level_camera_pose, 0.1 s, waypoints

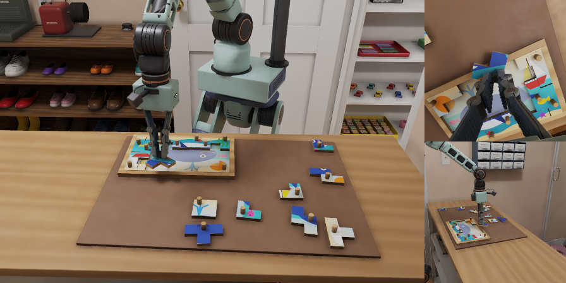R -135 530 799, -2 100 -6, -98 0 22, 10. Base. Camera 618, 0 54 84, 100 0 0
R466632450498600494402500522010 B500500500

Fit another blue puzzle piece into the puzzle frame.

R460633478502600495407500463000
